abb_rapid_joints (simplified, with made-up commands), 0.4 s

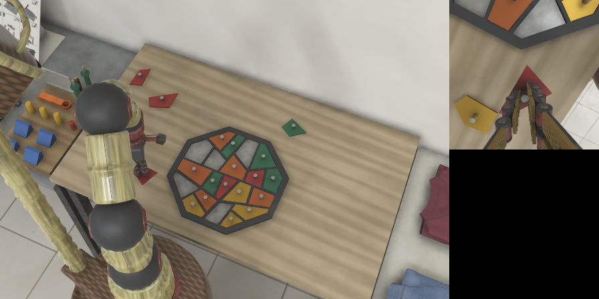R joints -43 0 41 111 1 27 -89, 329 288 77, 0 1 -100, -75 -66 -1, 10. Torso joints 266. Base. Camera -194 -435 1550, 42 32 -85, 59 -81 -1
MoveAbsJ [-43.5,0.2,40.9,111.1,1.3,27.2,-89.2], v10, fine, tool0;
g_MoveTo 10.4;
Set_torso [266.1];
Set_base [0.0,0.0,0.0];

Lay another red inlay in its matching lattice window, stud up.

MoveAbsJ [-28.6,-1.2,41.8,113.4,0.0,25.4,-93.3], v300, fine, tool0;
g_MoveTo 0.0;
